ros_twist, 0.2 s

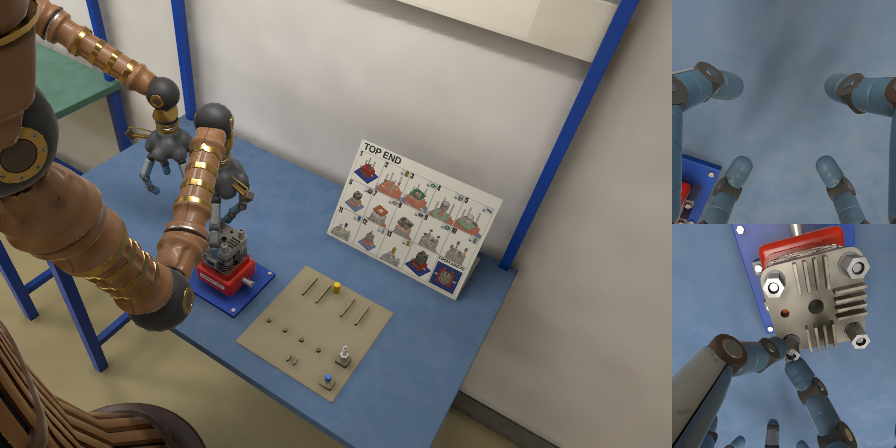R 503 126 187, 1 1 -100, -78 62 0, 6, tips 0 -9 178, 123 0 173, -1 16 177, -121 0 175. L 500 396 115, 0 0 -100, -1 100 0, 101, tips 0 60 179, 61 0 179, 0 -60 179, -60 0 179. Base. Camera 73 -745 1108, 49 52 -69, 78 -62 9

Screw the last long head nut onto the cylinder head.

right_twist: {linear: {x: -0.002, y: 0.002, z: 0.003}, angular: {x: 0.03, y: 0.02, z: -1.87}}
right_gripper: {position: 0.000}
right_thumb: {thumb_x: 0.000, thumb_y: 0.000, thumb_z: 0.000}
right_index: {index_x: -0.015, index_y: 0.000, index_z: 0.006}
right_middle: {middle_x: 0.002, middle_y: 0.005, middle_z: 0.002}
right_ring: {ring_x: 0.002, ring_y: 0.000, ring_z: 0.007}
left_twist: {linear: {x: 0.000, y: 0.000, z: 0.000}, angular: {x: 0.00, y: 0.00, z: 0.00}}
left_gripper: {position: 0.101}
left_thumb: {thumb_x: 0.000, thumb_y: 0.000, thumb_z: 0.000}
left_index: {index_x: 0.000, index_y: 0.000, index_z: 0.000}
left_middle: {middle_x: 0.000, middle_y: 0.000, middle_z: 0.000}
left_ring: {ring_x: 0.000, ring_y: 0.000, ring_z: 0.000}
cmd_vel: {linear: {x: 0.000, y: 0.000}, angular: {z: 0.00}}
